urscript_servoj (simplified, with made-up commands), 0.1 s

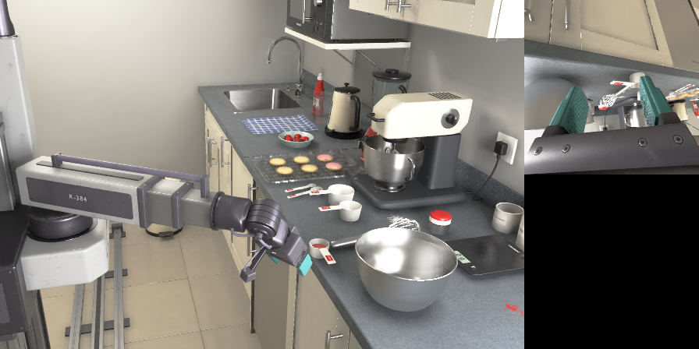R joints 33 54 54 33 -78 -72, 562 -218 1022, 47 32 -82, -57 82 0, 68. Torso joints 702. Base. Camera 223 -1155 1658, 25 89 -39, 96 -26 2
servoj([0.5770, 0.054, 0.054, 0.5716, -1.3530, -1.2532])
rq_move(72)
set_torso([0.702])
set_base([0.000, 0.000, 0.0000])

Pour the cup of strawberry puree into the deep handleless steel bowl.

servoj([0.4981, 0.068, 0.068, 0.5154, -1.4174, -1.3066])
rq_move(80)
